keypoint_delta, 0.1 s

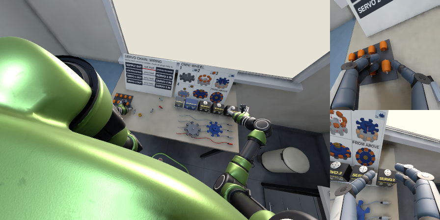R 476 742 380, 24 53 81, 95 -28 -10, 43, tips 0 -30 145, 12 29 147, -12 29 147. L -313 905 506, 3 60 80, 83 43 -36, 26, tips 0 22 145, 12 -21 147, -12 -21 147. Base. Camera 939, 0 90 44, 100 0 0

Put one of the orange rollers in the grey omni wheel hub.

R500500500t500500500i500500500m500500500 L500506501497498502504502499t500500500i500500500m500500500
